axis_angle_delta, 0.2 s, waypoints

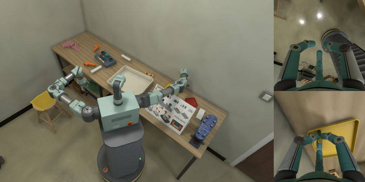R 325 -762 48, 0 0 -100, 20 98 0, 8, tips 0 -10 146, 11 6 146, -11 7 146. L 525 220 137, -2 -6 -100, 22 -97 6, 26, tips 0 21 146, 18 -10 147, -18 -10 147. Base. Camera -710 156 1429, 61 -25 -75, -32 -95 5

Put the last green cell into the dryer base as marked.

right position: 0.0 0.0 0.9; gripper: 0.0; thumb: 0.0 1.4 -0.8; index: -1.9 -1.0 -1.2; middle: 1.7 -1.0 -1.1
left position: -0.1 -0.5 0.3; rotation: -0.91 0.42 0.00 1.2; gripper: 3.3; thumb: 0.0 0.4 0.0; index: 0.3 -0.2 0.0; middle: -0.3 -0.2 0.0
base: 0.0 0.0 0.0
